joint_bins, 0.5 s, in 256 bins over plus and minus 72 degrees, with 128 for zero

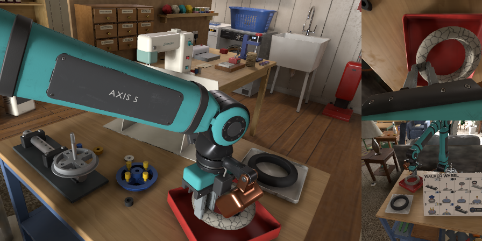R joints 3 -2 114 0 68 77, 607 -27 65, -1 0 -100, 98 18 -1, 22. Camera 337 -352 488, 45 77 -45, 88 -47 7

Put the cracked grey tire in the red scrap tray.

128 130 131 128 122 128 0
